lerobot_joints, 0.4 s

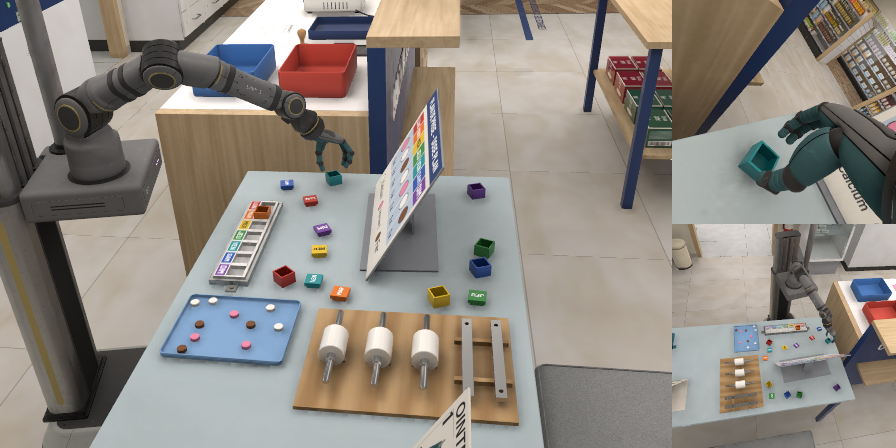R joints 27 57 41 81 -53 21 17, 637 47 891, 0 0 -100, 96 28 0, 47, tips 13 10 104, 18 69 105, 3 71 105. Torso joints 582. Base. Camera 570 -1571 1682, 3 86 -51, 100 -7 -5
{"j1.pos": 27.0, "j2.pos": 56.8, "j3.pos": 41.1, "j4.pos": 81.3, "j5.pos": -53.0, "j6.pos": 20.8, "j7.pos": 17.1, "grip.pos": 59, "thumb_x.pos": 12.9, "thumb_y.pos": 9.9, "thumb_z.pos": 104.3, "index_x.pos": 17.7, "index_y.pos": 69.1, "index_z.pos": 105.1, "middle_x.pos": 3.3, "middle_y.pos": 70.9, "middle_z.pos": 105.1, "t1.pos": 581.9, "forward.pos": 0.0, "left.pos": 0.0, "turn_left.pos": 0.0}

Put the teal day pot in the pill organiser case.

{"j1.pos": 25.9, "j2.pos": 60.3, "j3.pos": 39.7, "j4.pos": 80.5, "j5.pos": -58.4, "j6.pos": 18.6, "j7.pos": 21.3, "grip.pos": 59, "thumb_x.pos": 12.8, "thumb_y.pos": 9.2, "thumb_z.pos": 104.3, "index_x.pos": 18.2, "index_y.pos": 69.1, "index_z.pos": 105.1, "middle_x.pos": 3.3, "middle_y.pos": 69.9, "middle_z.pos": 105.1, "t1.pos": 582.0, "forward.pos": 0.0, "left.pos": 0.0, "turn_left.pos": 0.0}
